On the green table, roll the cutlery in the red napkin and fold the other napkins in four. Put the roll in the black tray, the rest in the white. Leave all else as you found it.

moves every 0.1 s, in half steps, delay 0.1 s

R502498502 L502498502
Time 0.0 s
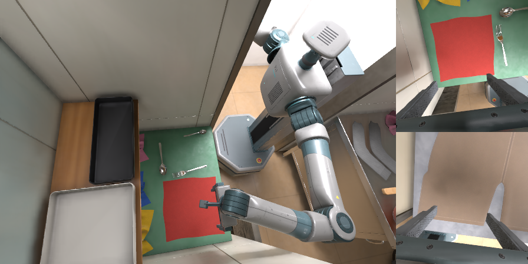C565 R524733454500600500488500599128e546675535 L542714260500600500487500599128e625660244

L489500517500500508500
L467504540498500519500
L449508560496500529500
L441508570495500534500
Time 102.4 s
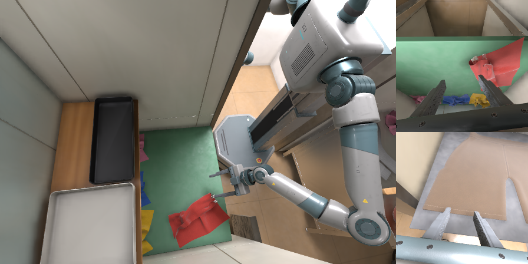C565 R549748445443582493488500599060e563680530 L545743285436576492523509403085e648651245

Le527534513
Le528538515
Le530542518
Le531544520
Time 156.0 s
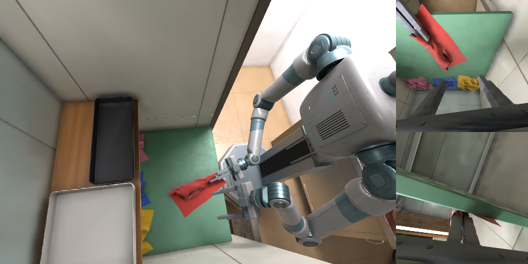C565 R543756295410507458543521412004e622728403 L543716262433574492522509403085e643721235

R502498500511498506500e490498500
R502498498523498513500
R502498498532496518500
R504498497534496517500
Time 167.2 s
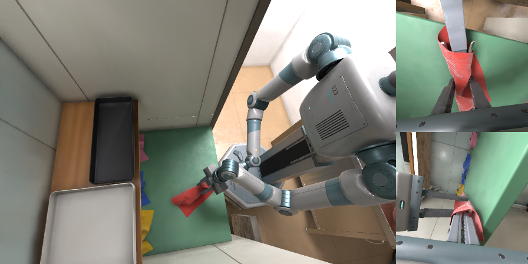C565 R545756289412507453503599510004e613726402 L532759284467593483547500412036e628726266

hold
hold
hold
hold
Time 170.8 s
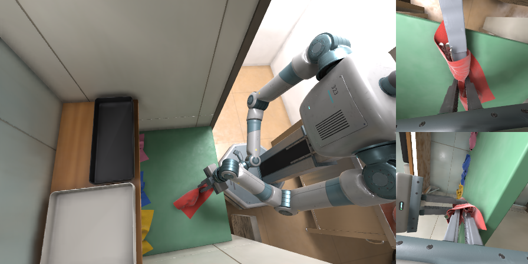C565 R545756290412508454504599510012e613726401 L532759285466592482547500412017e628726266

hold
L502498500500500500496
hold
hold
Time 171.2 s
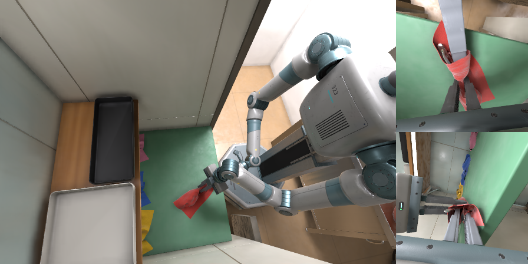C565 R545756290412508454504599510012e613726402 L532759284466592482547500412013e628726265

hold
hold
R504496501
R511496504e493498504
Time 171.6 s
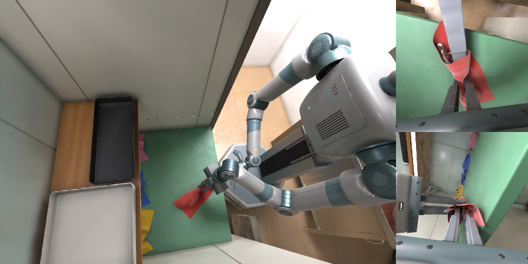C565 R545756290412508454504599510012e613726402 L532759284466592482547500412013e628726265

R518496506500498502500e489496508
R520496508e490496510
R522498510e492498510
R522498510e493498508
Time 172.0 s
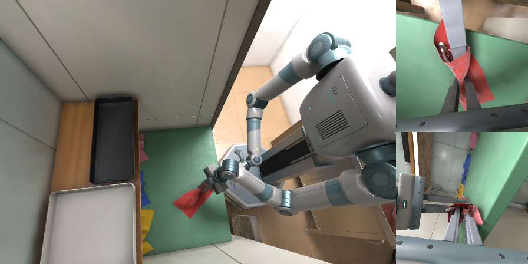C565 R547756291412507453503599510012e612726403 L532759284467593482547500412013e628726265

R521498510e494498509
R519496510e494498509
R521496512e494498509
R528496515e494496511
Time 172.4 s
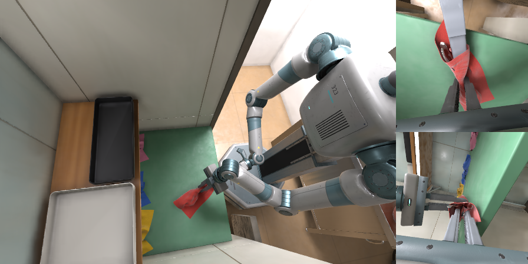C565 R551756292412507453503599510012e611725405 L532759284467593482547500412013e628726265

R532496518e495496513
R535496519e495496513
R535494519e495498513
R535496519e495498513
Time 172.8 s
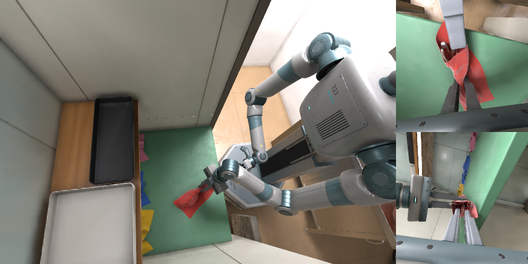C565 R556755295412507453503599510012e610725407 L532759284467592482547500412013e628726265

R530496516e496498509
R521496510e497498505
hold
hold
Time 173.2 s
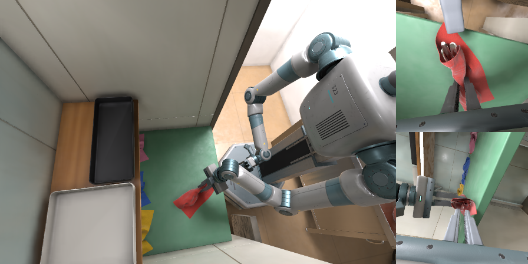C565 R561755298412507453503599510012e609724410 L532759284467592482547500412013e628726265

hold
hold
hold
R507496505489502494500 L502494500
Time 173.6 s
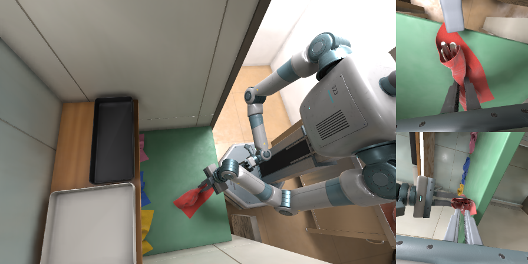C565 R561755298412507453503599510012e609724410 L532759284467593482547500412013e628726265

R512492510479502488500 L502490500
R517490515472502485500 L500488500
R517488515470502484505 L500486502
R513492512466502483500 L502486502
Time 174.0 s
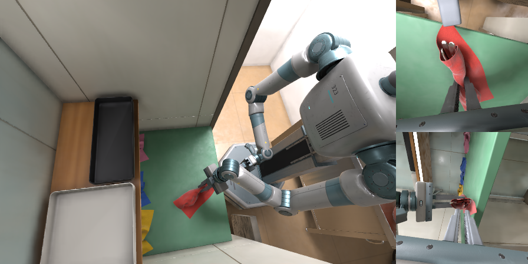C565 R563754300412507453510599497012e611724411 L532758284466592482547500412013e628726265

R505494505463504481507 L502486502
R502496502461504480500 L502488500
R504496499461504480504 L500488500
R504496501459502478500e502500502 L502490500
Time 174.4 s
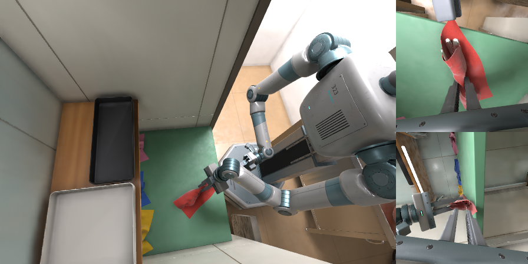C565 R564753301412507453522594474025e613725413 L532756284466592482547500412013e627726265

R502496502459504478503
R500496502459504478500
R502498500461504480503
R502496500461502480500
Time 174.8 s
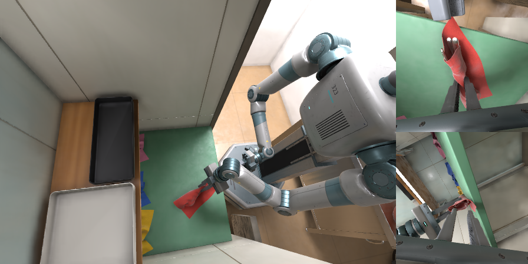C565 R564752301412507453533580451031e614725413 L532755284467592482547500412013e627726265

R504496501461502480504
R504496501459502478500
R504498501459504478503
R502498502459504478500e502502500
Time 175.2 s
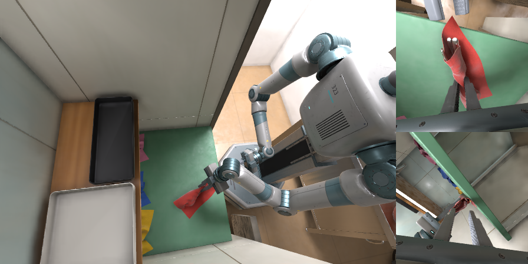C565 R564752301412507453542560432038e616725414 L532755284467592482547500412013e627726265

R502496500461504480504
R502496500461504480500
R502496502461504480503
R502496502459502478500
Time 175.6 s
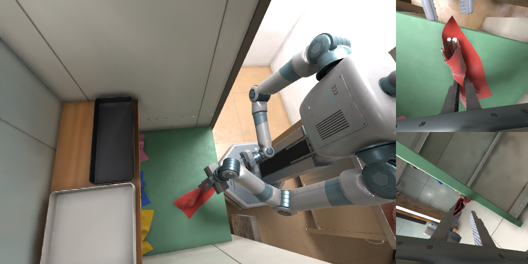C565 R564752301412507453546535419045e617725414 L532755284467593482547500412013e627726265

R502496502459502478504
R502496502459502478500
R502496502461504480503
R502496502461504480500e502500500
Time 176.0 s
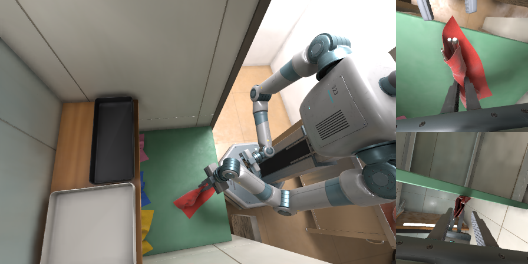C565 R565751301412507453548506412052e619726415 L532755284467592482547500412013e627726265

R504496499463504479500
R502498500474502485500
hold
hold
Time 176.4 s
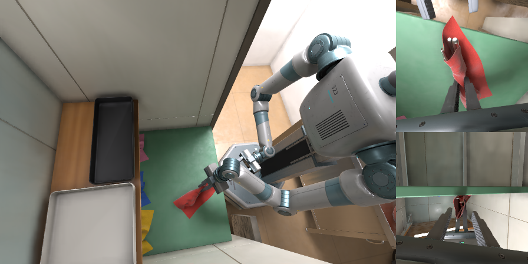C565 R565751301412508453545483412052e620726415 L532755284466592482547500412013e627726265

hold
hold
hold
hold
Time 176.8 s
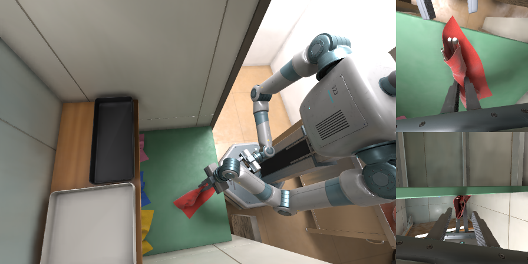C565 R565751301412508453545483413052e620726415 L532755284467592482547500412013e627726265

hold
hold
hold
hold
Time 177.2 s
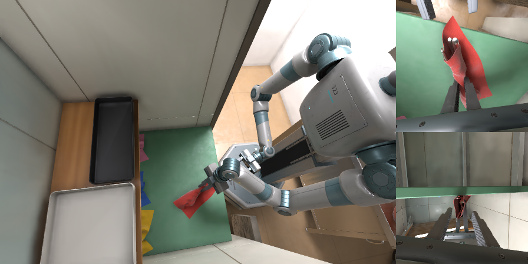C565 R565751301412508453545483413052e620726415 L532755284467592482547500412013e627726265

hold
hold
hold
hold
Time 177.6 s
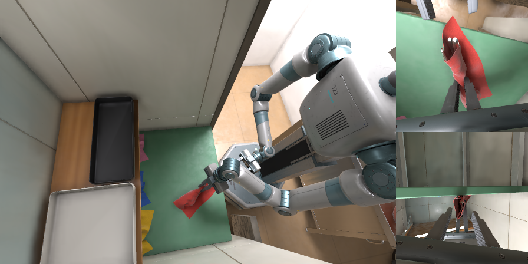C565 R565751301412508453545483413052e620726415 L532755284467592482547500412013e627726265

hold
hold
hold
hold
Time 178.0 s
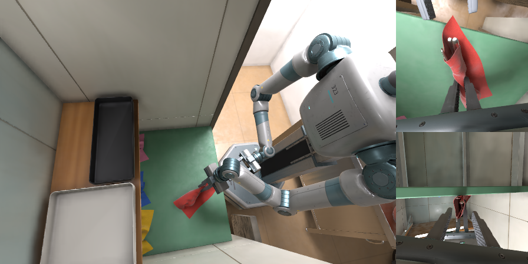C565 R565751301412508453545483413052e620726415 L532755284467592482547500412013e627726265

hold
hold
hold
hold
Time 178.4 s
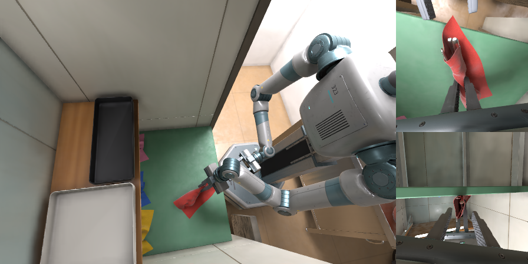C565 R565751301412508453545483413052e620726415 L532755284467592482547500412013e627726265

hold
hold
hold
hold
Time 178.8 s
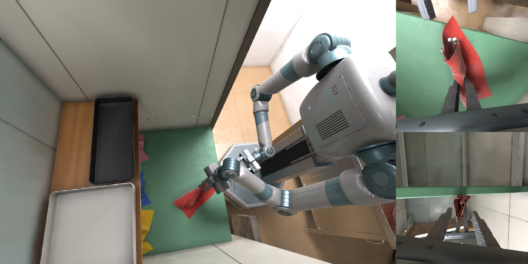C565 R565751301412508453545483413052e620726415 L532755284467592482547500412013e627726265

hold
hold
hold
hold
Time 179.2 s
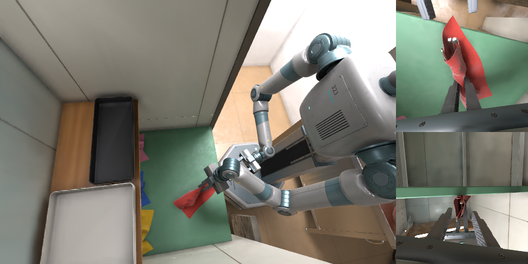C565 R565751301412508453545483413052e620726415 L532755284467592482547500412013e627726265

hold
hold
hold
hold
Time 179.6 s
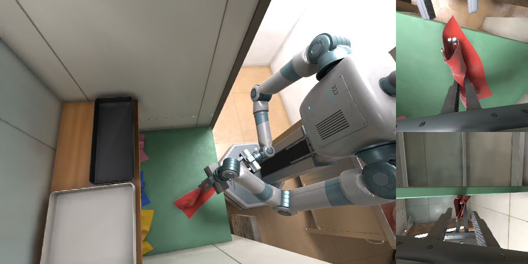C565 R565751301412508453545483413052e620726415 L532755284467592482547500412013e627726265

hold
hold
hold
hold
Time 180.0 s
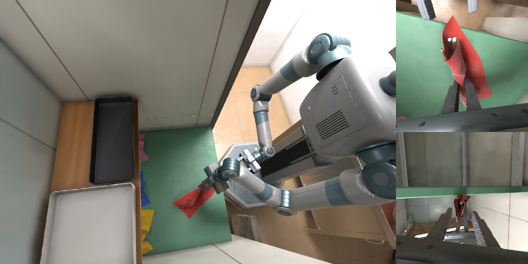C565 R565751301412508453545483413052e620726415 L532755284467592482547500412013e627726265

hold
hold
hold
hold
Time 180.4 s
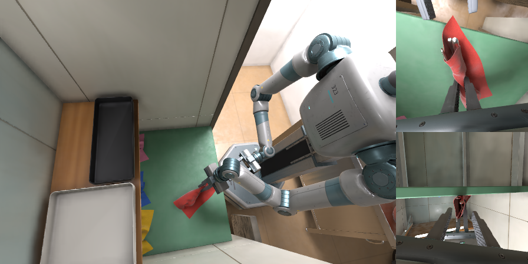C565 R565751301412508453545483413052e620726415 L532755284467592482547500412013e627726265

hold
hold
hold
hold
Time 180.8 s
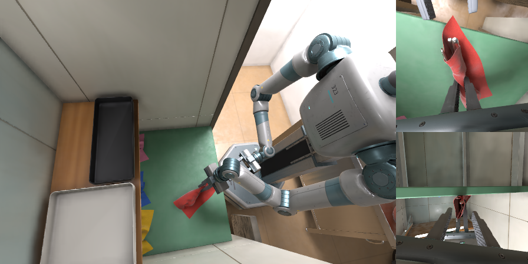C565 R565751301412508453545483413052e620726415 L532755284467592482547500412013e627726265

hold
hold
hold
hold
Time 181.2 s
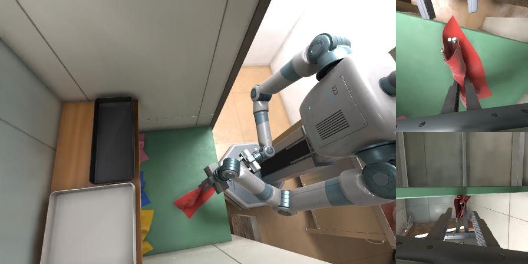C565 R565751301412508453545483413052e620726415 L532755284467592482547500412013e627726265

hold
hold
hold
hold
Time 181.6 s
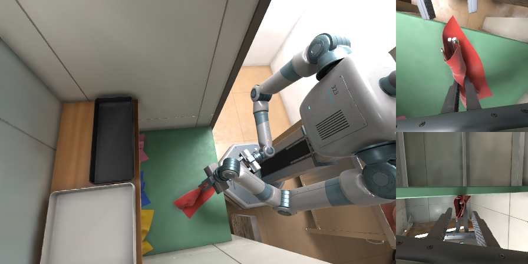C565 R565751301412508453545483413052e620726415 L532755284467592482547500412013e627726265

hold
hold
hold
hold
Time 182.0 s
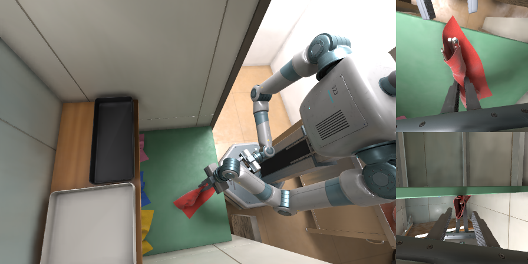C565 R565751301412508453545483413052e620726415 L532755284467592482547500412013e627726265

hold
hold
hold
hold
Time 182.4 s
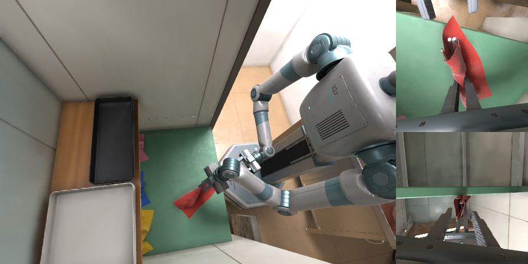C565 R565751301412508453545483413052e620726415 L532755284467592482547500412013e627726265

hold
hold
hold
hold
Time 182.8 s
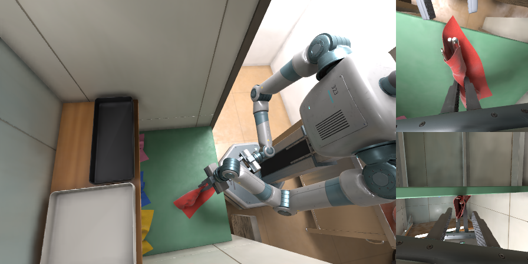C565 R565751301412508453545483413052e620726415 L532755284467592482547500412013e627726265

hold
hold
R502498500466502483500 L500498502501500496500
R502498500431506463500 L500498502503500493500
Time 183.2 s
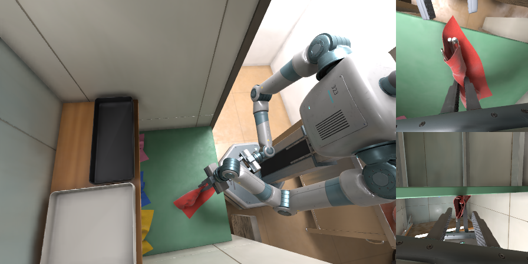C565 R565751301412508453545482413052e620726415 L532755284467593482547500412013e627726265

R502498502408508452500e513502501 L500498500504500491500
R502498502403508449500 L502498500504500491500
R502500502403508447500 L502498500505500493500
R502500500403508447503 L502496500505500493500
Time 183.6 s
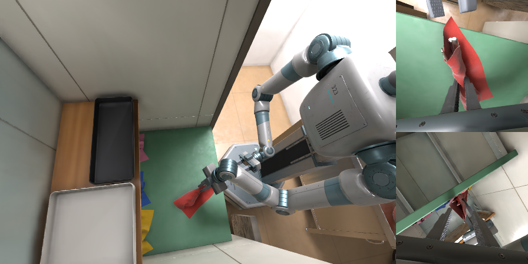C565 R565751301412507453528428437052e622726415 L532755284472595484547499412013e624725266

R502498500403508447500e510502500 L502498500505500493500
R502498500403508449500 L502498502504500491500
R502498500403508447500
R502498502403508447500e512500499
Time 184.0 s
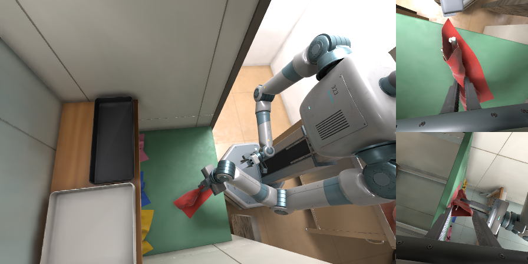C565 R565751301412507453497400491055e625726415 L532755284476596487547500412013e621724266

R502498500401508447500 L502498500502500500500
R502498500401508449500
R502500500403508449500e508502498
R502498502403508447503
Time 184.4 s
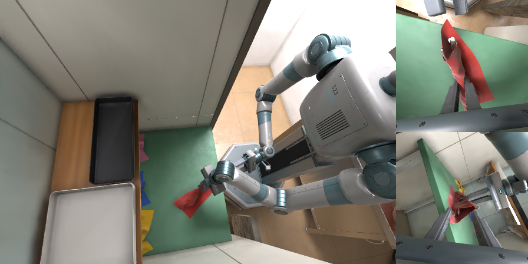C565 R565751301412507453467420550055e627727415 L532755284477597488547500412013e621724266

R500498502403508447500
R502498502403508447500 L502496500
R502498500403508447500e506500499
R502498500403508447500
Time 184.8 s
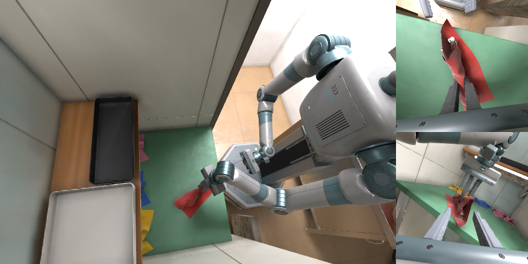C565 R565751301412507453453477585058e630727415 L532755284477597488547500412013e621724266

R500498500403508449500
R500500500408506452500
R490506500433502471500 L502498502
R475512499463498491500
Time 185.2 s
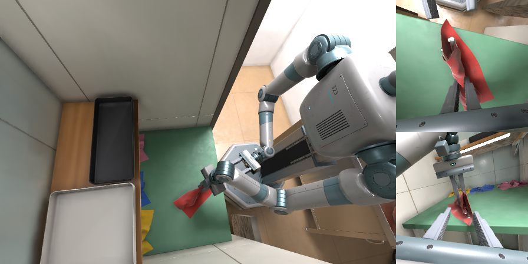C565 R565751301412507453460542581058e631727415 L532755284477597488547500412013e621724266

R462512494486498503500e459498488
R458506484497498505500
R459500478
R460500476
